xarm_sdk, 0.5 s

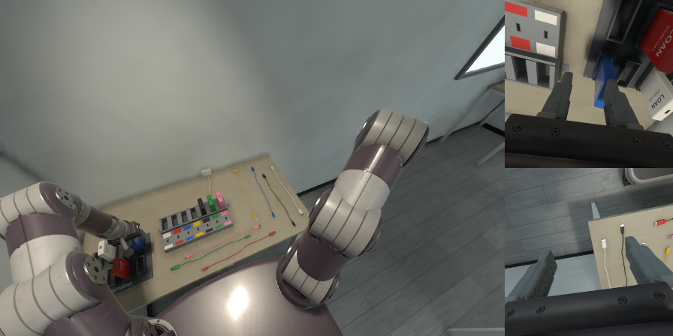R 239 -499 266, 0 0 -100, 0 100 0, 94. L 473 297 136, 19 -1 -98, -7 100 -3, 44. Base. Camera 14 -32 915, 61 -26 -75, -39 -92 0
right.set_servo_cartesian([238.5, -499.1, 266.1, 179.8, -0.1, -180.0])
right.set_gripper_position(850)
left.set_servo_cartesian([473.0, 297.3, 135.8, -178.5, 11.1, -175.5])
left.set_gripper_position(396)
base.move(0.0, 0.0, 0.0)

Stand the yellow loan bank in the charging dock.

right.set_servo_cartesian([238.9, -498.7, 266.3, 179.9, -0.1, -180.0])
left.set_servo_cartesian([431.4, 433.0, 134.3, -179.3, 12.2, -172.8])
